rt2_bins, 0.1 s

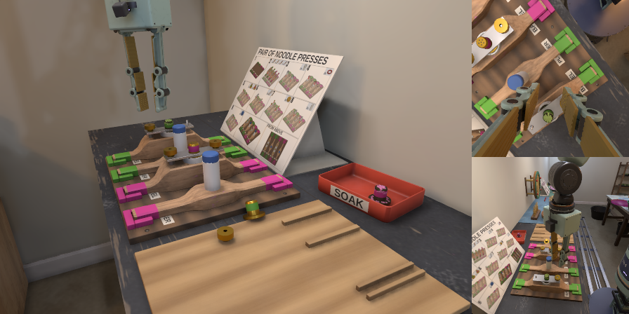R 550 127 159, 0 -2 -100, -68 73 -2, 41. Camera 398 -697 329, 38 85 -37, 90 -42 -3

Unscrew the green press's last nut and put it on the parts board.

0 127 138 122 127 128 119 196
